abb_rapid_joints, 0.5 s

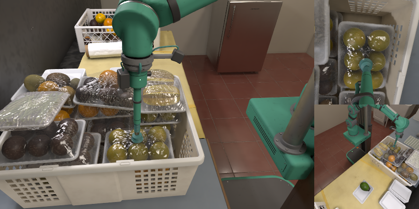R joints -101 25 17 69 -16 77 -29, -84 622 178, -10 5 -99, -96 -28 8, 0. Torso joints 531. Camera -516 597 623, 79 -5 -61, -6 -100 0
MoveAbsJ [-100.6,24.7,17.4,69.1,-15.9,76.5,-29.4], vmax, fine, tool0;
g_MoveTo 0.0;
Set_torso [531.1];

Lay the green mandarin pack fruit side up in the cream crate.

MoveAbsJ [-100.4,25.0,17.4,68.9,-15.4,76.9,-30.0], vmax, fine, tool0;
g_MoveTo 40.0;
